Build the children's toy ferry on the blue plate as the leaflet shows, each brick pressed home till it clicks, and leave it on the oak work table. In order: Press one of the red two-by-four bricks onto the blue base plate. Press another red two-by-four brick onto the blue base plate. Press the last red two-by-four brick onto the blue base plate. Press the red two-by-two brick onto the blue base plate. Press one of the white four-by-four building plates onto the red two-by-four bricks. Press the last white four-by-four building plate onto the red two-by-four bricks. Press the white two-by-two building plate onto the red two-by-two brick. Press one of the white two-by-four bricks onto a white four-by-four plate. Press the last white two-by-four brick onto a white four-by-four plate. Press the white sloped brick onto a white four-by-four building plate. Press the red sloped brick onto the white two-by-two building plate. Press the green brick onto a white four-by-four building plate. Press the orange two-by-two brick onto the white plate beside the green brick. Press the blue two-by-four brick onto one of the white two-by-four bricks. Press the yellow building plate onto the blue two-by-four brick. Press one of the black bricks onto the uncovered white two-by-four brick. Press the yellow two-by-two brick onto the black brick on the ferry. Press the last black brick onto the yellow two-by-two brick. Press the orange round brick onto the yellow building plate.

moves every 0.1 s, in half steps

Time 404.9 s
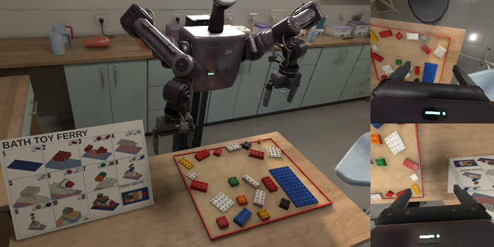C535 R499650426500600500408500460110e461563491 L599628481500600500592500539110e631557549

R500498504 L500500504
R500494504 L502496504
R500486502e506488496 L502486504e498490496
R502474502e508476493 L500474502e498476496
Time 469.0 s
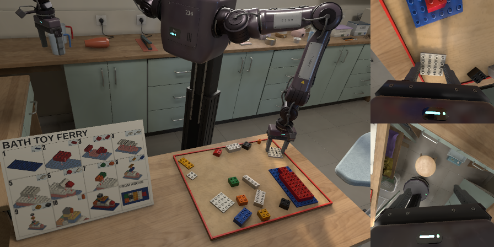C535 R369607519500600500420500560110e405521584 L614691482500600500400500507057e623547496

hold
hold
L500500502500500500493
hold
L500500502500500500504
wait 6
L500486502
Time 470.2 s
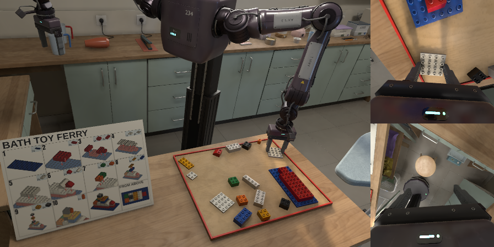C535 R369607519500600500420500560110e405521584 L614690482500600500400500507057e623548496

L502474498
L502468476500494500500
L503466450500486500500e501490518
L507470423500480500500e502504506
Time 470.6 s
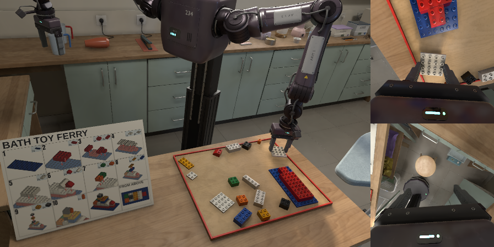C535 R369607519500600500420500560110e405521584 L615684476500600500400500502057e623544500

L510478405500476500500e503516490
L509486399500476500500
L507490399500476500500
L508494403500476500500
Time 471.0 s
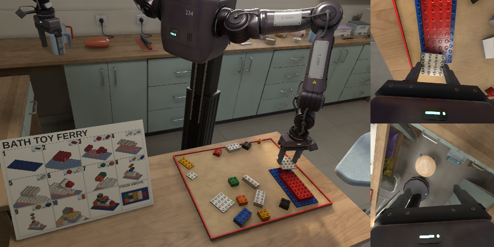C535 R369607519500600500420500560110e405521584 L617681451500600500402500481057e623549495

L506498411498478500500
L506502433498484498500
L503504456500488498500
L501504478
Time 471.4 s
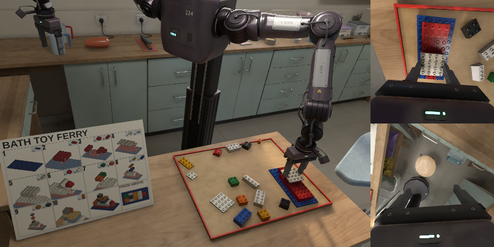C535 R369607519500600500420500560110e405521584 L617682437500600501405500470057e622555488

L502504496
L502502504498500500500
hold
hold
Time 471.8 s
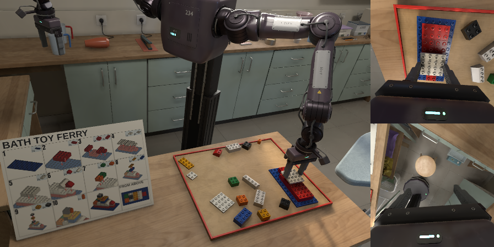C535 R369607519500600500420500560110e405521584 L618682437500600500405500470057e622556487

hold
L498500502
L498504502
L500506502
L500508502
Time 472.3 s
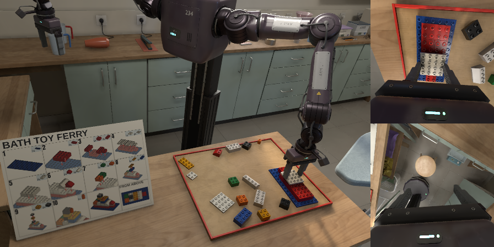C535 R369607519500600500420500560110e405521584 L618683437500600500405500470057e621556486

L500514502
L500522502
L500530502
L500536502
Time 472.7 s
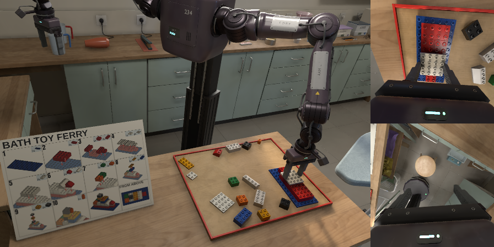C535 R368608520500600500420501560110e405521584 L618684437501600499405500469057e621557485

L500536502
L500536502
hold
hold
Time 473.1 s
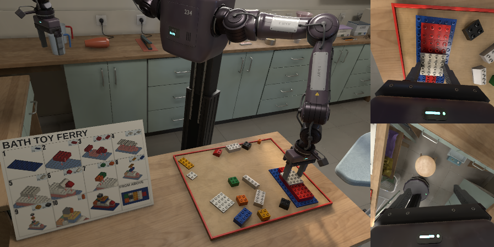C535 R368608520500600500420500560110e405521584 L618684437500600499405500469057e621557485

L500516502502500502515
L500502502502500502509
L500498502
L500498502500500500500
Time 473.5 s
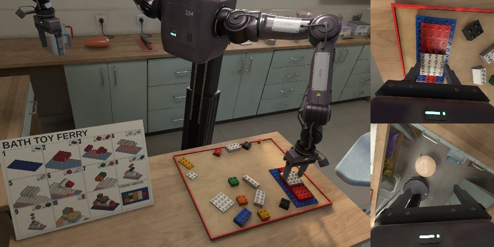C535 R369607518500600500420500560110e405521584 L618684437500600500405500469066e621557486

hold
hold
hold
hold
hold
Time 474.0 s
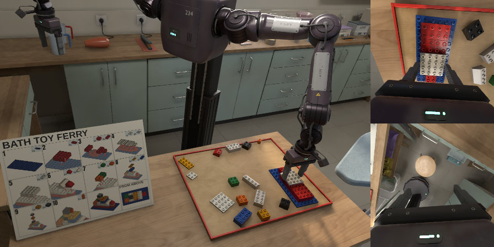C535 R369607519500600500420500560110e405521584 L618684437500600500405500469066e621557486

L500486502
L494474500
L469472490500494500500e505500510
L438480478500488500497
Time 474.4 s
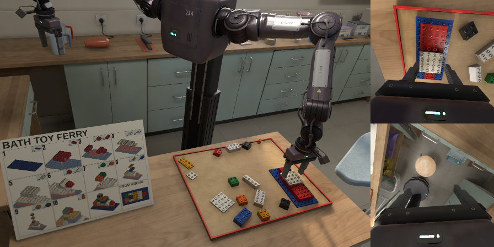C535 R369607519500600500420500560110e405521584 L615680436500600500405500468066e622556487

L412490466500484500507
L397496457500482500500
L391502455500480500500
L391504457500480500500
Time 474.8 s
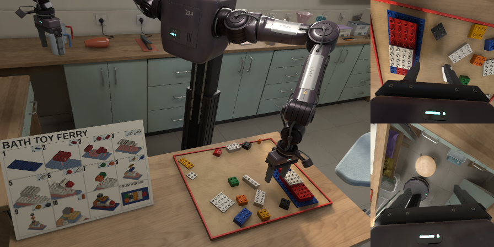C535 R369607519500600500420500560110e405521584 L594679427500600500411500455063e618562479

L393504457500480500500
L393506459500480500500
L393508459500480500500
L393508457498480500500
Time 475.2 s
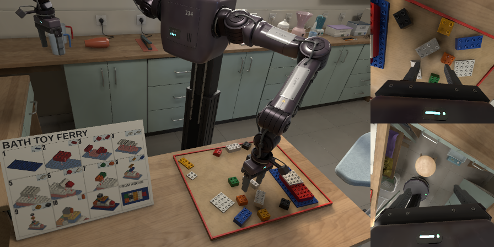C535 R369607519500600500420500560110e405521584 L570681417500600501419500442063e609573467

L397510459498480500500e430538441
L407510464500482500500e428534449
L426506471500488500500
L451508485500492498500
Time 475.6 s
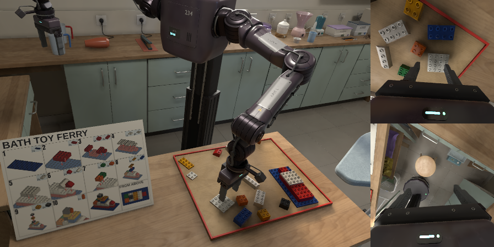C535 R369607519500600500420500560110e405520585 L551683409499600501427500432063e595580457

L477502491498496500500
L494500500
hold
hold
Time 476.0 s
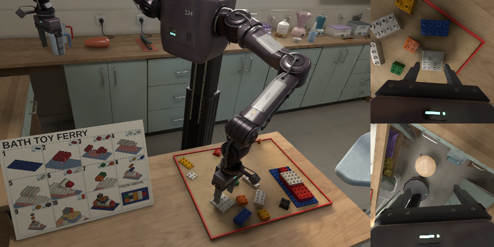C535 R369607519500600500420500560110e405520585 L546684408500600500428500430063e593581455

L502514500
L502530500
L502530502
L500522500
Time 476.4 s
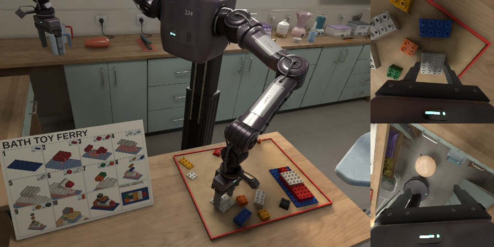C535 R369607519500600500420500560110e405520585 L547689407500600500428500430063e591583455

hold
L502502504
L500498504500500500488
hold
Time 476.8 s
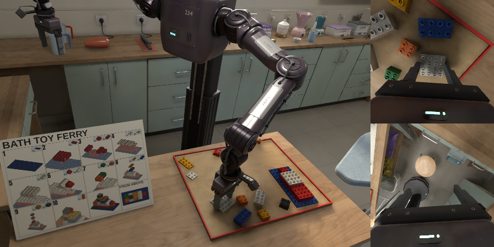C535 R369607519500600500420500560110e405520585 L547691407500600500428500430063e591584455

hold
hold
hold
hold
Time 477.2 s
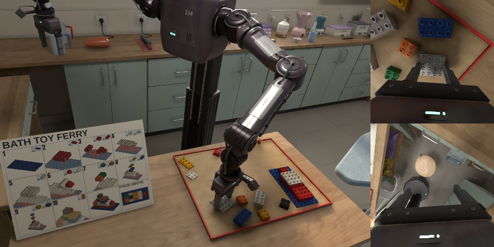C535 R369607519500600500420500560110e405520585 L547691407500600500428500430057e590584455

hold
L500498502498500500493
L500498502498500500504
L502500502500500500500
hold
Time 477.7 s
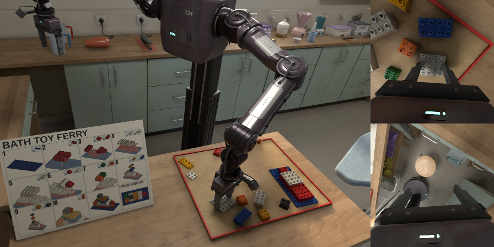C535 R369607519500600500420500560110e405520585 L547691407500600500428500430057e591584455

hold
hold
hold
L500486502
L504472502
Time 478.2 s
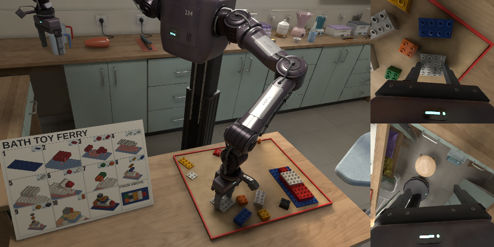C535 R369607519500600500420500560110e405520585 L547690407500600500428500430057e591584455

L526458506500504500500
L555454512500510500500
L585460518500516500500
L608470523500518500500
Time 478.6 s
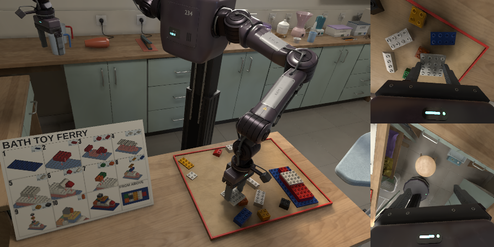C535 R369607519500600500420500560110e405520585 L558681409500600500423500436057e600577460

L618482524500520500500
L620488522500520500500
L618492522500520500500
L618494522500520500500
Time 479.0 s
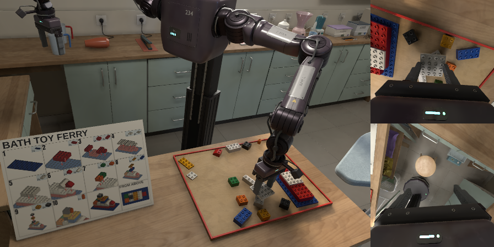C535 R369607519500600500420500560110e405520585 L584678414500600500414500448057e612569471

L618496524500520500500
L618500524500520500500
L614502522500520500500e516486523
L604504521500518500500e511494517
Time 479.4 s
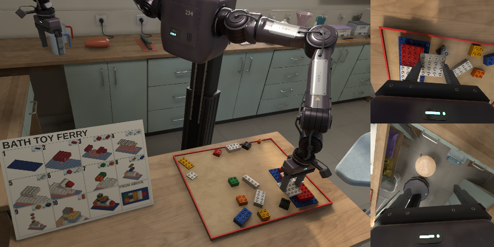C535 R369607519500600500420500560110e405521584 L610679418500600500407500462057e617564478

L579504517500514500500
L553504510498510500500
L526504506
L506504506500500498500
